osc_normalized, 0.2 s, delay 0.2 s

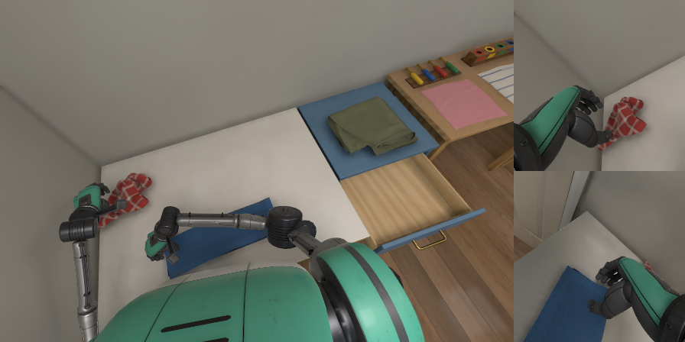R 353 239 862, 0 -9 -100, -4 100 -9, 43, tips 15 18 124, 21 76 126, 4 76 125, -13 77 122, -28 79 109. L 535 354 1022, 33 8 -94, -92 -19 -34, 47, tips 15 -16 125, 21 -77 125, 4 -78 125, -13 -78 122, -28 -80 109. Base. Camera 50 -70 1714, 51 -9 -86, -31 -95 -9

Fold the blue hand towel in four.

[0.000, 0.000, 0.000, 0.000, 0.000, 0.000, 0.09, 0.000, 0.000, 0.000, 0.000, 0.000, 0.000, 0.000, 0.000, 0.000, 0.000, 0.000, 0.000, 0.000, 0.000, 0.000, 0.000, 0.000, 0.000, 0.000, 0.000, 0.000, 0.02, 0.000, 0.000, 0.000, 0.000, 0.000, 0.000, 0.000, 0.000, 0.000, 0.000, 0.000, 0.000, 0.000, 0.000, 0.000, 0.000, 0.000, 0.000]
